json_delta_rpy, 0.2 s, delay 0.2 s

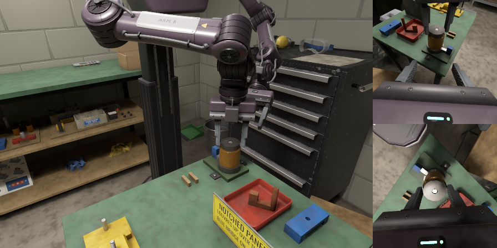R 486 -100 878, 1 0 -100, 73 69 0, 55. L 430 23 876, 35 -76 -55, -91 -41 0, 78. Base. Camera 860 -488 1197, -75 49 -44, 57 82 -4

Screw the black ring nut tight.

{"right": {"position": {"x": 0.0, "y": 0.3, "z": -0.8}, "rotation": {"roll": 0.0, "pitch": 0.0, "yaw": 10.8}, "grip": 0.57}}
